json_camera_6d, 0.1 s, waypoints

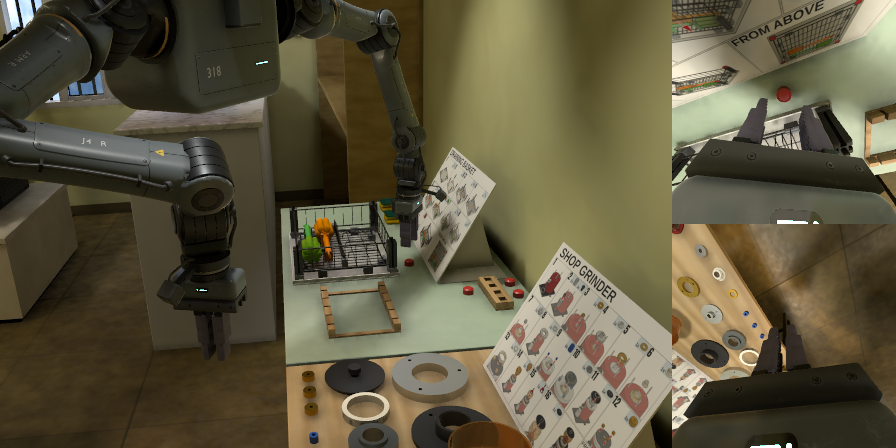R -177 184 961, 4 94 34, -98 -3 19, 12. L 204 42 1815, 4 94 33, -42 32 -85, 46. Base. Camera 742, -4 -94 -34
{"right": {"position": [-0.177, 0.184, 0.961], "rotation": [-0.193, 0.339, -0.921, -0.980, -0.030, 0.195], "gripper": 0.012}, "left": {"position": [0.204, 0.042, 1.815], "rotation": [0.907, 0.107, -0.407, -0.419, 0.319, -0.850], "gripper": 0.046}, "base": [0.000, 0.000, 0.000]}

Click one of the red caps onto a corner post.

{"right": {"position": [-0.176, 0.185, 0.962], "rotation": [-0.193, 0.340, -0.920, -0.980, -0.030, 0.195], "gripper": 0.012}, "left": {"position": [0.205, 0.061, 1.822], "rotation": [0.908, 0.106, -0.406, -0.418, 0.323, -0.849], "gripper": 0.046}, "base": [0.000, 0.000, 0.000]}
